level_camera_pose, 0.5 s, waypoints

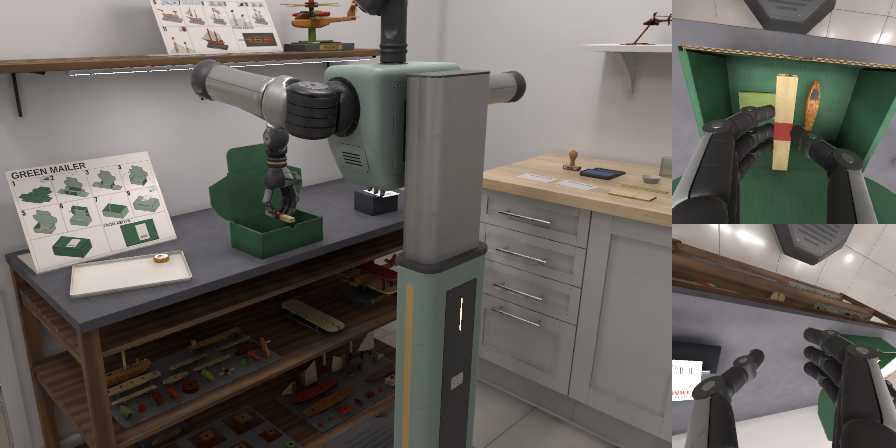R 140 487 1868, -37 93 -9, -41 -25 -88, 46, tips 0 -33 145, 23 31 147, 0 31 147, -23 31 147. L -180 525 1737, 0 100 0, -72 0 -69, 16, tips 0 16 143, 23 -18 146, 0 -18 146, -23 -18 146. Base. Camera 1423, 0 31 95, 100 1 0
R535622717463593491459475412046t500500500i500500500m500500500r500500500 L455631684500600500428500431016t500500500i500500500m500500500r500500500 B500500500

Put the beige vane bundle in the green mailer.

R535622717464593491459475412046 L455645684500600500427500431001t500495498i500503499m500504499r500503499
